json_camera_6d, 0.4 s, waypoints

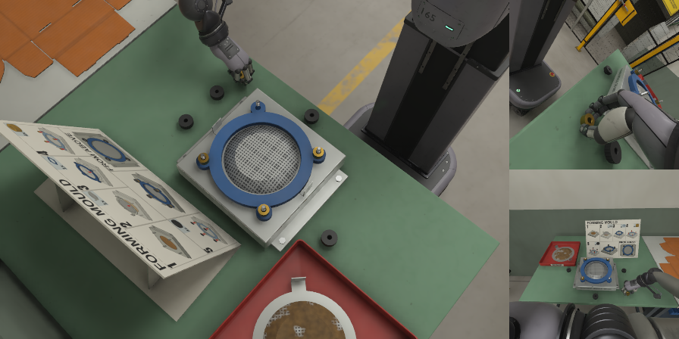R -34 -220 1159, 3 39 92, 74 61 -29, 15, tips 13 25 104, 20 53 105, 5 53 105, -8 34 52. Base. Camera 991, -3 -39 -92
{"arm": {"position": [-0.034, -0.220, 1.159], "rotation": [0.672, -0.689, 0.272, 0.740, 0.609, -0.286], "gripper": 0.015, "thumb": [0.013, 0.025, 0.104], "index": [0.020, 0.053, 0.105], "middle": [0.005, 0.053, 0.105], "ring": [-0.008, 0.034, 0.052]}, "base": [0.000, 0.000, 0.000]}

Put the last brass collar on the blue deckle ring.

{"arm": {"position": [-0.032, -0.229, 1.106], "rotation": [0.672, -0.688, 0.272, 0.740, 0.609, -0.286], "gripper": 0.000, "thumb": [0.014, 0.037, 0.100], "index": [0.019, 0.045, 0.103], "middle": [0.005, 0.047, 0.103], "ring": [-0.008, 0.034, 0.049]}, "base": [0.000, 0.000, 0.000]}
